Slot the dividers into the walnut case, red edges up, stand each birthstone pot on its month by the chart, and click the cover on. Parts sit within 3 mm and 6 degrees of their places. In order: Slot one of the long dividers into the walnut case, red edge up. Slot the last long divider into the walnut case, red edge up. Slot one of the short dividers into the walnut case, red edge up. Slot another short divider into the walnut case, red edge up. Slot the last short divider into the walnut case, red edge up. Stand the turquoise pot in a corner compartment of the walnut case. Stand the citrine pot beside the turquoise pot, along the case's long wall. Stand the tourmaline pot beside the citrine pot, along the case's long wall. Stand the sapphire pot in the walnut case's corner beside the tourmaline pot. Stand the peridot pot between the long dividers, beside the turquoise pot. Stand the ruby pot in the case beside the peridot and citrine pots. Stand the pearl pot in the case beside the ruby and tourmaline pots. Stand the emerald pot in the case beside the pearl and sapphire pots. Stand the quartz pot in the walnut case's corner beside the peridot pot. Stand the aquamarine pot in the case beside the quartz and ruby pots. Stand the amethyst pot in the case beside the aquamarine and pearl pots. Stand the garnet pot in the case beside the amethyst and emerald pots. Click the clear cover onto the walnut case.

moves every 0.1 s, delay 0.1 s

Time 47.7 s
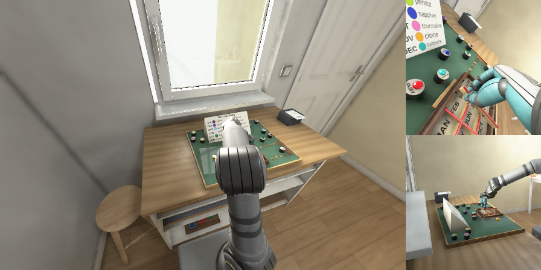C539 R556630378506599509595492529000t512533604i517545605m503544605e517560291

R500502501498496500500
R500503501497493501500
R501503501497493501500
R501502501497493502500
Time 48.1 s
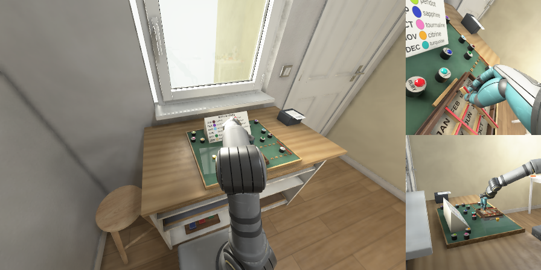C539 R556631378505600506594493534000t512533604i517545605m503544605e518560290

R501503501
R500504501498497501500
R500504501
R501504501
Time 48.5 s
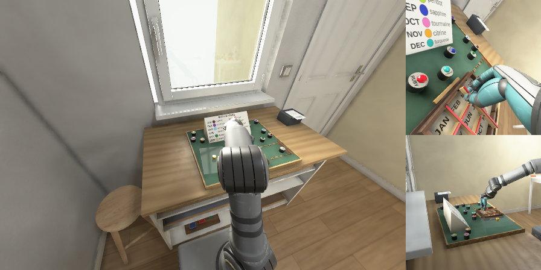C539 R556632378504600505592495538000t512533604i517545605m503544605e518560291

R503503501
R504502501
hold
R501501499501500500500
